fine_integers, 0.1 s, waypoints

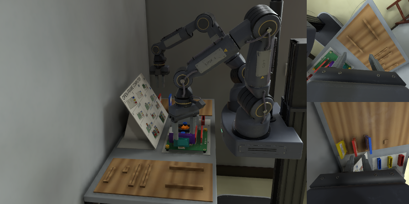R 525 -310 167, 0 1 -100, -99 11 1, 23. L 335 331 175, 0 0 -100, 75 67 0, 70. Base. Camera 257 1326 679, 18 -92 -35, -98 -17 -5
52514,-31017,16676,-20976,23368,140,2335,33528,33139,17503,-12833,-28654,35,6973,0,0,0

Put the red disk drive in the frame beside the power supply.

53473,-32359,13056,-22009,22408,-65,2335,33510,33225,17482,-12831,-28647,34,6973,-20,-29,-3
